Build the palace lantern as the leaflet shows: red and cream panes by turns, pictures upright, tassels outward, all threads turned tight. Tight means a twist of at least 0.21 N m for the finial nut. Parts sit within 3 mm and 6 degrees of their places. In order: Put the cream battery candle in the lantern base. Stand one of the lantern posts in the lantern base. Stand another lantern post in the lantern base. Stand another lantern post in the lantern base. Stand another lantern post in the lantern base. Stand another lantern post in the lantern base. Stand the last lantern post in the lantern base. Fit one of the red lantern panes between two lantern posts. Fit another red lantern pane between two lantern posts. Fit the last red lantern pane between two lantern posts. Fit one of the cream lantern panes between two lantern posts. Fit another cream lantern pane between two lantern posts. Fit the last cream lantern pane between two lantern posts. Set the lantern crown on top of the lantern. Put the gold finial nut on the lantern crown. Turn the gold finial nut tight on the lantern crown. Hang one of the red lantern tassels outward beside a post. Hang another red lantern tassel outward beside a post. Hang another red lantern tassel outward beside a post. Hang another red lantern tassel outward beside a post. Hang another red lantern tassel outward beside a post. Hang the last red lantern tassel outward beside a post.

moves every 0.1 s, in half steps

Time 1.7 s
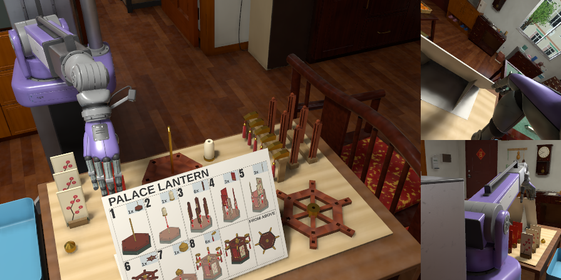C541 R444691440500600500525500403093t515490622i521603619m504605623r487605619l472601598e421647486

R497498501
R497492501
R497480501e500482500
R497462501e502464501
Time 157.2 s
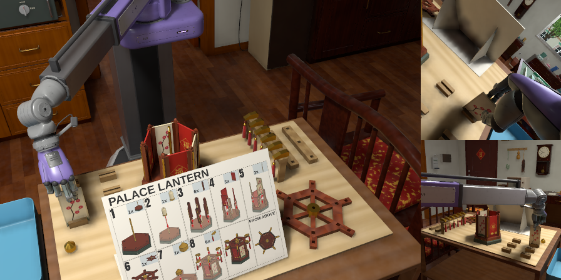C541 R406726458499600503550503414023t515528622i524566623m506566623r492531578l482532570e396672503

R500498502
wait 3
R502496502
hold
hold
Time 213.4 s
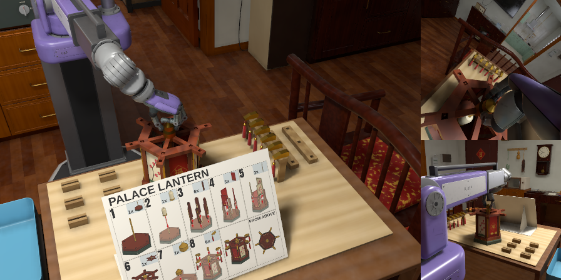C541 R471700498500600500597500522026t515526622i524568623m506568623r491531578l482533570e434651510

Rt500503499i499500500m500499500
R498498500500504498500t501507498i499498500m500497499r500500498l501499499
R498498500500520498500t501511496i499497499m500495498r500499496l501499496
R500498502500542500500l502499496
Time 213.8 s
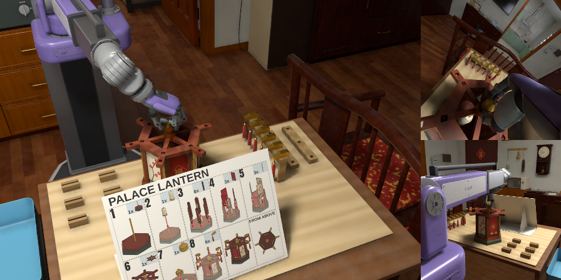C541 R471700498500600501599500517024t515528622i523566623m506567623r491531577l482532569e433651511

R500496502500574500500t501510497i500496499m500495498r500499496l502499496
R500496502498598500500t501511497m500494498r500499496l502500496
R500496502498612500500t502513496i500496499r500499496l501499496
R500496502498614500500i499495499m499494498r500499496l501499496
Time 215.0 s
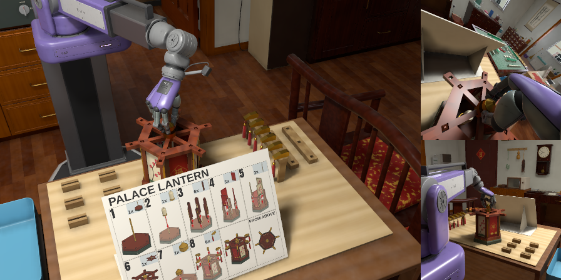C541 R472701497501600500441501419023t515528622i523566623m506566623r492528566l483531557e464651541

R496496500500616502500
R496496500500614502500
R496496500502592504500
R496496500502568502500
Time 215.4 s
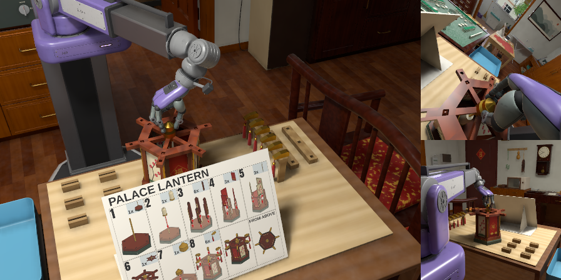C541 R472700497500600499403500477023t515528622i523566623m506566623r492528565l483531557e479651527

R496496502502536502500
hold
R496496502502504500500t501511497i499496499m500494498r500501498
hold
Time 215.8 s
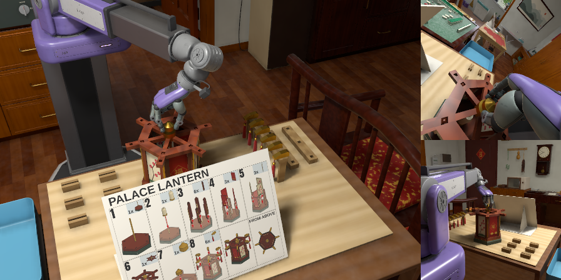C541 R471700497500600500401500488023t515528622i523566623m506566623r492528565l483531557e481651523

R496496502500500500500t501513496i499495499
Rt501510497i500496499m500495498
R496496502500498500500t500503499i500499500m500498499r500500499
R496496502500496500500t500499500i500501500m500501500r500499500
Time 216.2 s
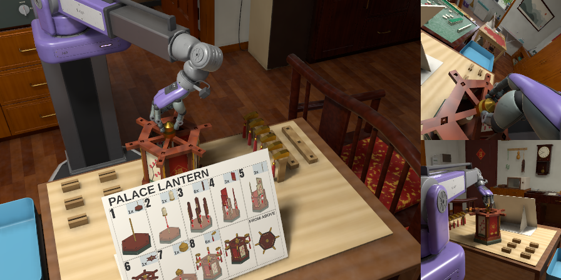C541 R471700497500600500401500487024t516527622i524566623m506566623r492528564l483531557e480651523

hold
R498498500500496500500i500501500m500502500
R498498500500480500500t499500500i500502500
R498498500500458500500t500498500i500503500m500503500
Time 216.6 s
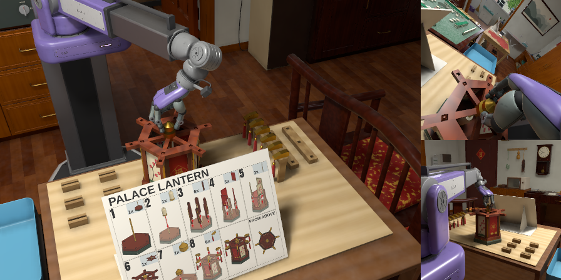C541 R471700497500600500403500477027t515526623i523568623m506568623r492528565l483531557e480651524

R498498502500426500500t500496500i500504500m500504500r500501500
R500498502500400500500i500502500
R498496502498388500500r499501504l500500502
R498496502498384498500t500500499i500501500m500501500r499501506l499500508
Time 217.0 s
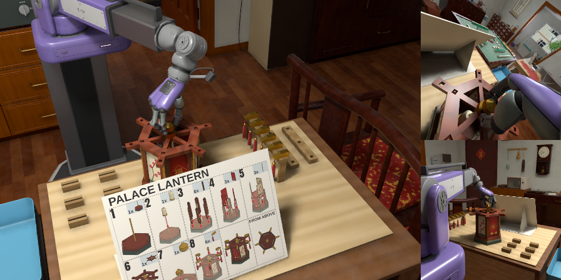C541 R472700497499600500440500420034t515522623i523570623m506572623r492528567l483531558e470651537

R498498502498382498500r499500506l499500506
R498498502498384498500r499502508l500501509
R498498504498384498500r500502506l500501506
R496496502500384498500r500502505l500501504
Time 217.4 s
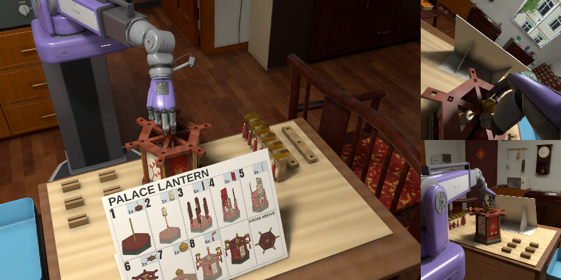C541 R472701498499600501507501400034t515523622i523571623m506572623r491530575l482531567e450651543

R496496502500384498500l500501502
R496498500500386496500l500501503
R496498500500386496500
R496498500500386496500i500501500l500500502
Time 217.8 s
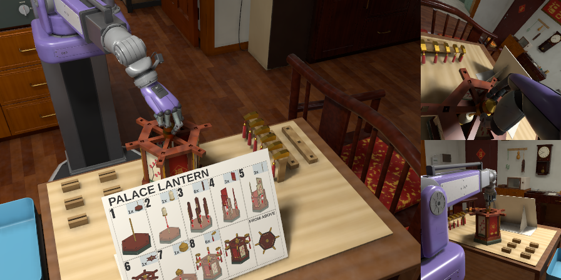C541 R472700498499600500584501445034t515523622i523571623m506572623r491531578l482532570e435651534

R496498500500382496500
R496498500502388498500
R498496500502408498500
R498496500502432498500
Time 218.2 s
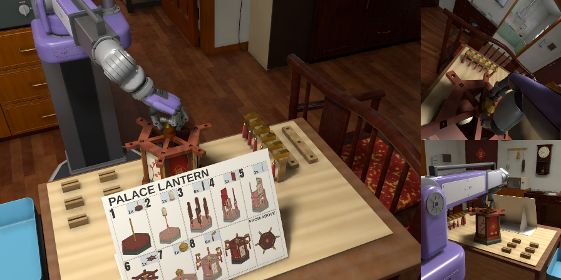C541 R472700498500600499599500513034t515523622i523572623m506572623r491531578l482532570e433651515

R496498502502462498500
hold
hold
hold
R498498500502502500500t500503500i500499500m500496500
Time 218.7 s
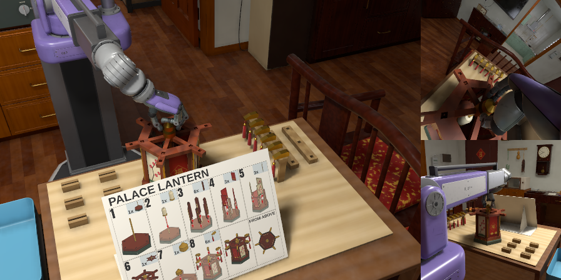C541 R472700498500600500597500524034t515523622i523572623m506572623r491531578l482532570e434651510

R498498500502504500500t500504500i500495500m500495500
R498498500500504500500i500492500m500495500
Rt499504500i500497500m500495500
Rt499499500i500497500
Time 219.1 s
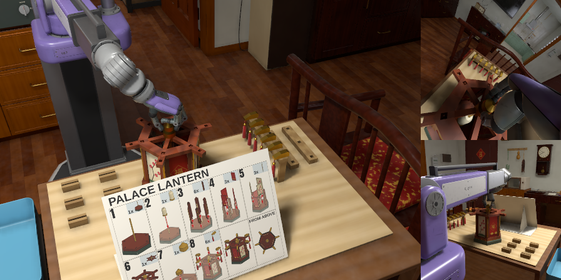C541 R472700498500600500598500522026t515526622i523566623m506567623r491531578l482532570e434651510

R498498502500504500500t500502499i500501500m500499499
R498498502500520500500t501507498i500498499m500497498r500500497l501500499
R498498502500542500500t501512497i499496499m500495498r500499496l501499496
R498498502500574500500t501512497r500499496l502499496
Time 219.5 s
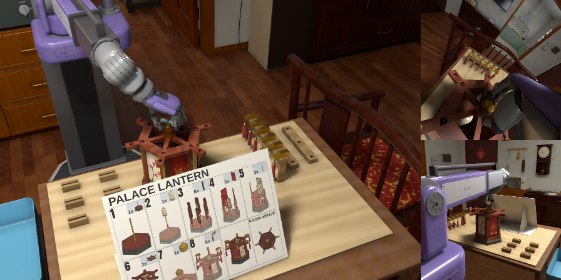C541 R472701498500600501600500508024t515527621i523566622m506565622r492531576l482532569e433651514

R500496502500600500500r500499496l502499496
R500496502498612500500t502511497r500499496l502500496
R500498502498616500500i500496499m500494498r500499496l501499496
R500498500498618500500t503511497r500499496l501499496
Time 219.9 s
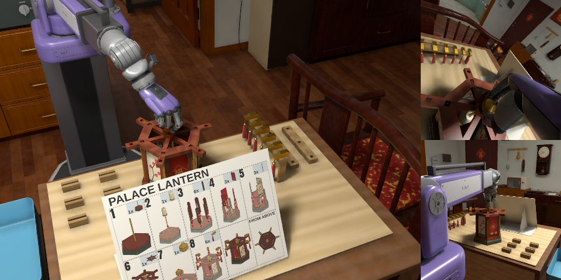C541 R472701498500600502579501438023t514527621i523565622m506565623r492530572l484531563e434651532

R500496500496618500500r500499496l500499496
R500496500496616500500
R500498500498616500500r500499496
R498498500498618502500r500499496l500501498
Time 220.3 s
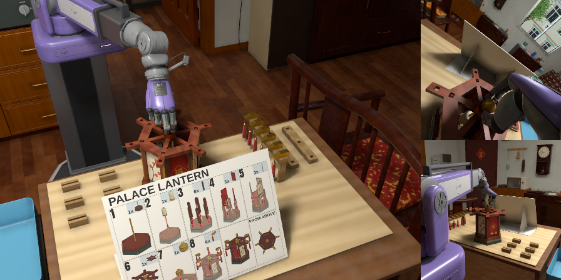C541 R472701497501600501508501400023t515527621i524565622m506565623r492529569l483530559e448652543

R498496500498618502500
R498496500498618502500
R498498500500618502500r500500497
R498498500500616502500
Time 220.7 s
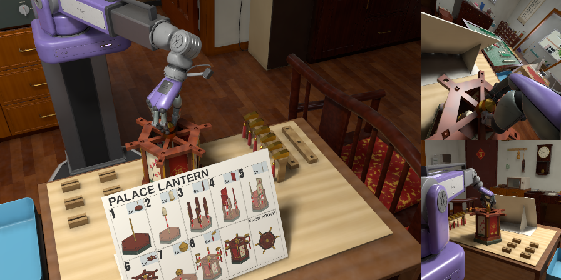C541 R471701497501600499432501427023t515528621i524566622m506565623r492528566l483531557e469651538

R498496500502614502500
R498496500502592502500
R498496500502566502500
R498496500502538502500
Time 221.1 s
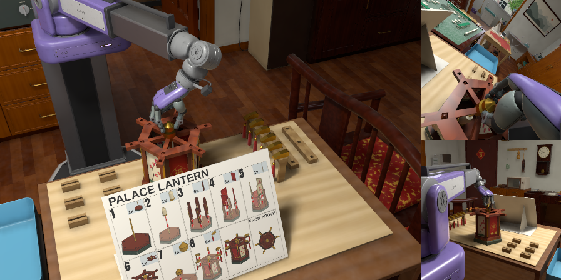C541 R471701497500600499401500483023t515528621i524566622m506566623r492528565l483531557e480651524

hold
hold
hold
R498496500500498500500t502505499i499498500m500497499
R496496500500496498500t500501500i500501500m500501500r500499500
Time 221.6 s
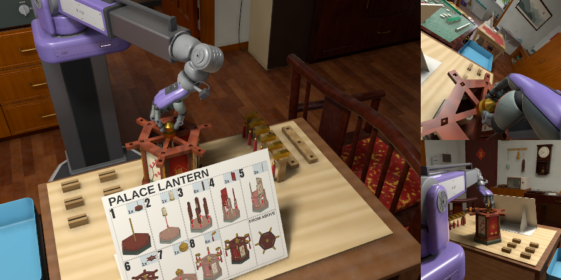C541 R471701497499600500401499489023t515528621i524566622m506566623r492528565l483531557e481651522

Rt500499500r500499500
R498498500498496500500m500501500r500501500
R498498502498480500500t500499500i500501500m500501500r500501500
R498498502500458500500i500502500m500501500
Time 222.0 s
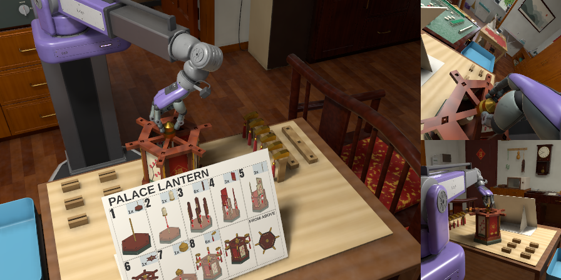C541 R471701497500600499402500483026t515526622i524567622m506568623r492528565l483531557e480651524

R498498502500426500500t500498500m500502500
R498498502500402500500i500501500r500500499
R498496504500388500500i500499500
R498496502498384500500i500501500m500503500r499501504l500499504
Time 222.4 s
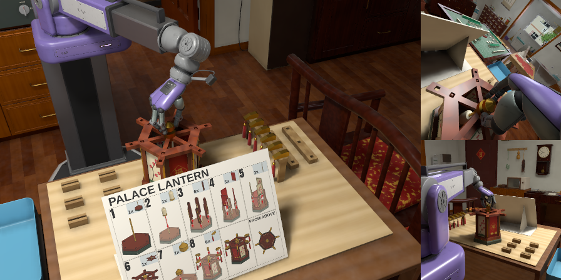C541 R472701497500600501430500428030t515524622i524568622m506570623r492528565l483531557e470651537

R498498502498382498500t500499500i500502501r499501506l499501509
R496498502498382498500i500503501r499501506l499500507
R496498504498382498500r500500505
R496498504500384498500i500502500r500501503l501500505
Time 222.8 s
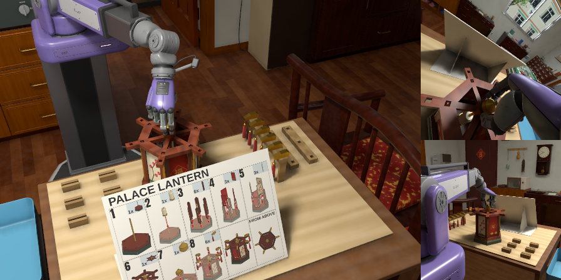C541 R472701498499600500506501400033t515524622i524571623m506572623r492529572l482531564e450652544

R496498502500384498500r500501503
R496496500500384496500r500502504l500502506
R496498500500384496500
R496498500502384496500l500501502
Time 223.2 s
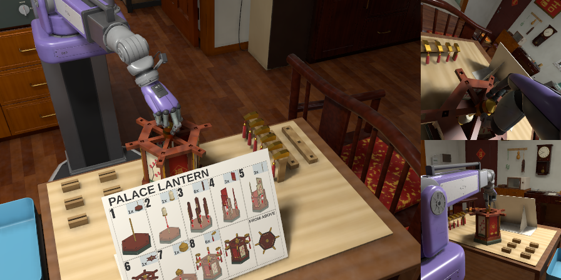C541 R472701498499600500571501429034t515523622i524572623m506572623r492531577l482531569e435651534

R498498500502384496500l500501501
R498496500502386496500
R496498500502406498500
R496498502502432498500
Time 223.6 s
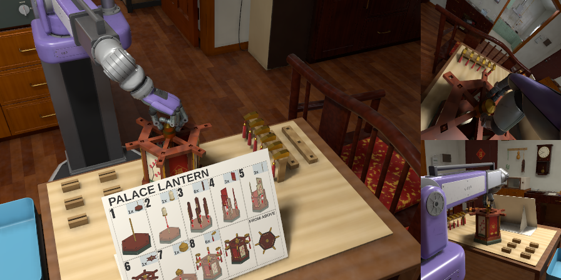C541 R472701498500600499600500508034t515523622i524572623m506572623r492531578l482532570e433651515

R496498502502464498500
R498496502502486500500
hold
R498498502502500500500
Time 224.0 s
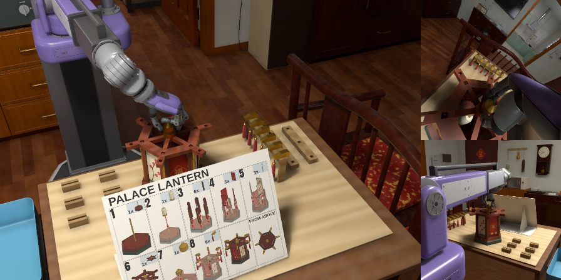C541 R472700498500600500597500524034t515523622i524572623m506572623r492531578l482533570e434651510

Rt500501500i500497500m500498500
R498498500500502500500t500504500i500494500m500494500
R498498500500504500500i500494500
Rt500504501i500494500m500494500
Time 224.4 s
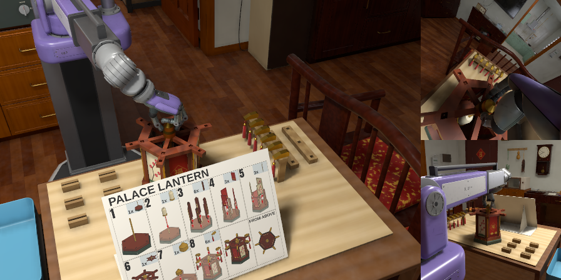C541 R472701498500600500597500523029t515525622i524568623m506569623r492531578l482533570e434651510

Rt501502500i500498500m500499500
Rt501506498i500497499m500498498r500500498l501499499
R498498502500504500500t501511496i499496498m500496497r500499496l501499496
R498498502500520500500i499495499m500495498l502499496
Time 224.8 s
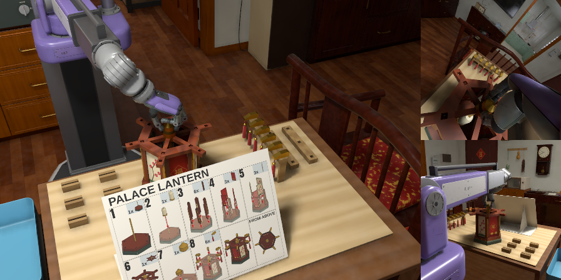C541 R472701498500600500598500521024t515527622i524565623m506566622r492531577l482532569e434652510

R498496502500542498500t501508498i499496499r500499496l502499496
R498496502500574500500r500499496l502500496
R500498500500600500500t502509498i499495499m500495499r500499496l501499496
R498496502498614500500t502511497r500499496l501499496
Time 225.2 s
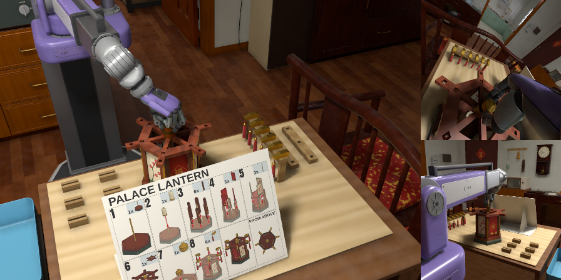C541 R472701498499600502597501474023t514527621i524564623m506566622r492530572l484531563e432652522

R498496502498616500500r500499496l500499496
R498498500498614500500i499494499m500494498r500499496
R500498500496616500500r500499496l500500498
R498498500496618500500r500499496l501501498
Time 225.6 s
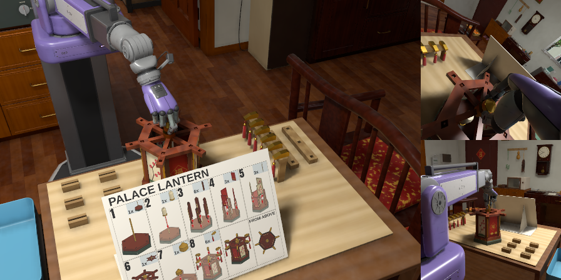C541 R472701498501600502547501412023t514528621i524565623m506566623r492528568l483530559e440652540

R498498500498616502500
R498498500498616502500
R498496500498618502500r500500497l500500499
R496496500500616502500
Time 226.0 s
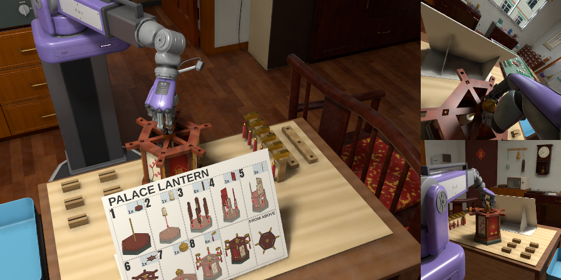C541 R472701497502600500477500403023t514528621i524565623m506566623r492528566l484531557e459652543

R496498500502618502500
R496498500502618502500
R496496502500614502500
R496496502502592502500
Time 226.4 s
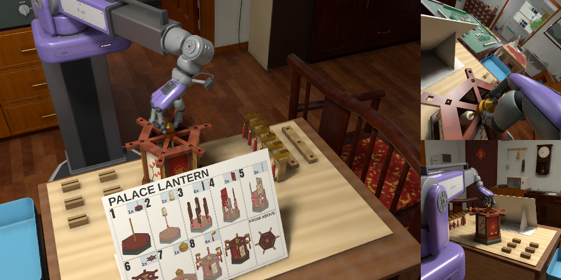C541 R471701497501600499413501450023t515528621i524565623m506566623r492528565l483531556e476651530

R496496502502568502500
R498496502502538502500
Rt501509498i499495499m500496499r499501498
Rt501507498i500496499
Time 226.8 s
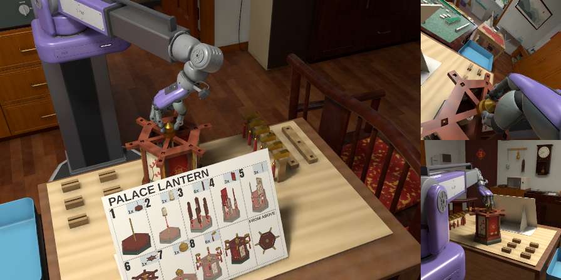C541 R471701497500600499400500490023t515527622i524565623m506566623r492528564l483531556e481652522

Rl500500501
Rt501506499i500497499m500497499r500501499
R496498500500498500500t500502500i499499500m500499500r501500500
R496498500500496500500t500499500i499500500m500501500r500499500l501500500
Ri499501500r500499500
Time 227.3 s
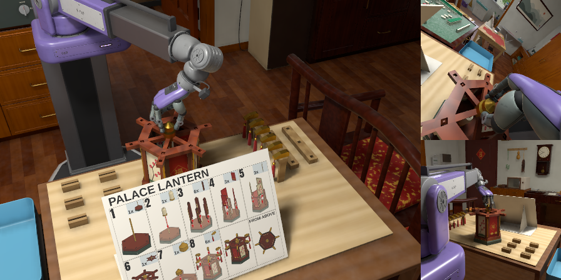C541 R471701497499600499401499488025t515526622i524565623m506567623r492528565l483531556e481652522

R498498502500494500500t500499500i500501500m500501500
R498498502500480500500i500501500m500501500
R498498500500458498500t500497500i500503500m500503500
R498498500500426498500t500497500i500504500m500504500
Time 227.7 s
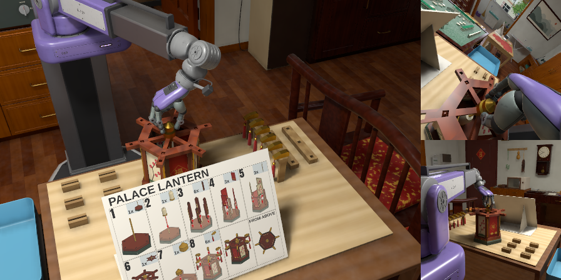C541 R471701497500600500405500468029t515524622i524568623m506569623r492528565l483531556e479652526

R498496502500400500500i500504500m500504500r500501501l500500502
R498496504498388500500t500499500i500504500r499501505l500499505
R498496502498386500500r499501506l499501507
R498498502498382498500t500501500r499502510l500500508
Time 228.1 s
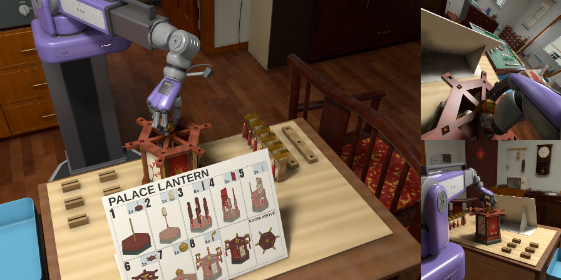C541 R472701497500600500447500415035t515522622i524572623m506572623r492529569l483530560e465652540

R498498502498382498500l500502508
R498496504498384498500r500502505l500501505
R496496502500386498500r500501503l500502504
R496498502500384498500
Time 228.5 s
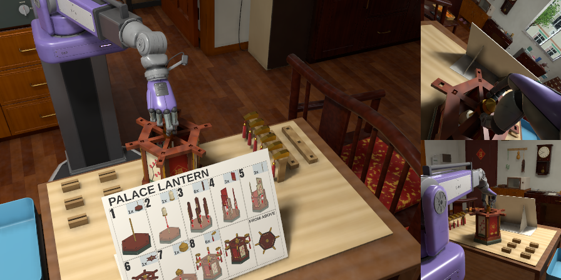C541 R472701498499600501526501404034t515523622i524572623m506572623r491531577l482532567e445652542

R496498500500384496500l500501502
R496498500500382496500l500500502
R496496500500384496500
R496496500500384496500
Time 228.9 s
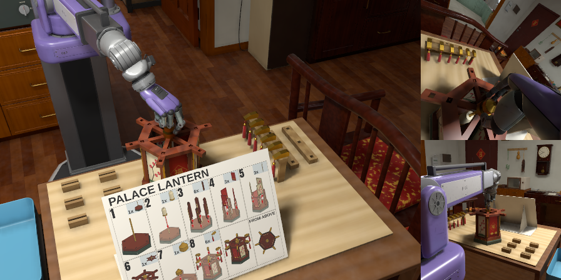C541 R472701498499600500589501454034t515523622i524572623m506572623r491531578l482532569e433652529

R496498500502386496500l500500501
R496498500502408498500
R498496500502434498500
R496496500502462498500
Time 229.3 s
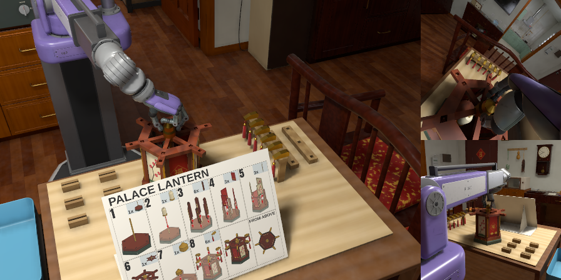C541 R472701498500600499598500521034t515523622i524572623m506572623r491531578l482532570e433652512

R496498500
R498498502502498500500
hold
Rt500502500i500498500m500497500
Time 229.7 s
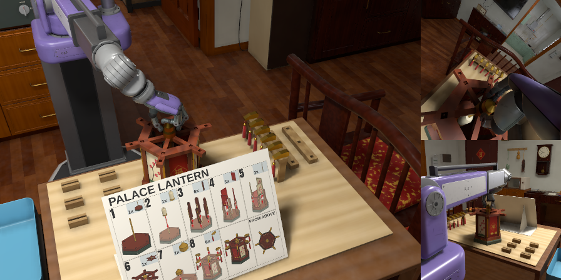C541 R472701498500600500597500524034t515523622i524572623m506572623r491531578l482532570e434652510

R496498500500502500500t500505500i500495500m500494500
R496498502500504500500i500495500
R498498502t500505500i500494500m500494500
Rt500502499i500499499m500498499
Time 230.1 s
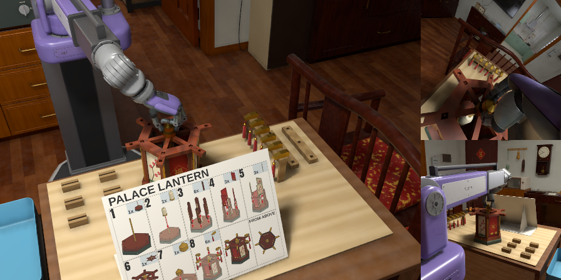C541 R472701498500600500598500522026t515526622i524567623m506567623r491531578l482532570e433652510

Rt501506498i500498499m500497498r500500498l500500499
R498498502500504500500t502511496i499497499m500495497r500499496l501499496
R498498502500520500500t502513496i499496499l502499496
R498496502500542500500t501512497r500499496l502500496
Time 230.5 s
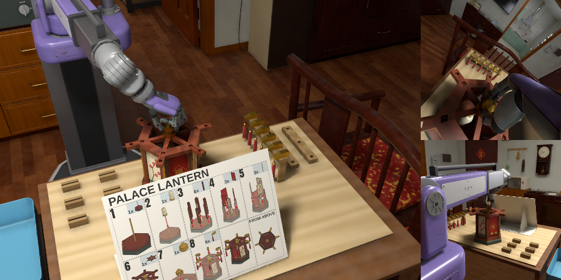C541 R472701498500600501599500517024t515527621i523565622m507566622r492530575l483531567e433652512

R498496502500574500500r500499496l502500496
R500496500500600500500m499494499r500499496l501499496
R500496500498612500500t502511497r500499496l501499496
R500496500498616500500r500499496l500499496
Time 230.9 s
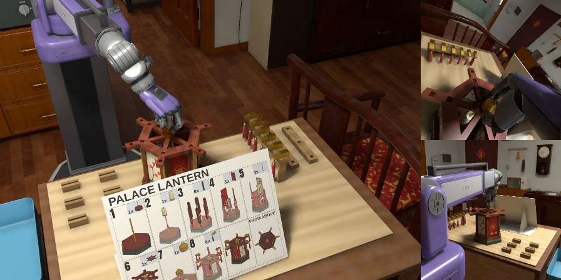C541 R472701498500600502585501447023t514528622i523565622m506566623r492529571l484530561e432652527

R498496500496618500500
R498498500496616500500r500499496l500500498
R500498500496616500500r500499496l500501498
R500496500498618500500
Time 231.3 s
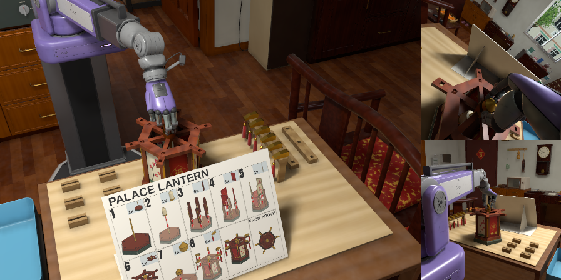C541 R472701498501600501529501404023t515528622i523566622m506566623r492528568l484530558e444652542

R498496500498618502500i500496500r500500497
R498496498498616502500
R496496498498618502500
R496498500500618502500r500501497
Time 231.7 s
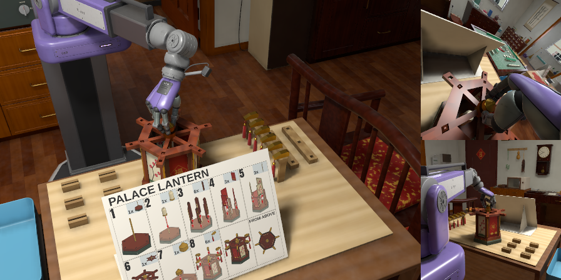C541 R472701497502600499440500420023t515528622i524565623m506566623r492528566l483531557e464652541

R496498500500618502500
R496498500502612502500
R496496500502592502500
R496496500502568502500
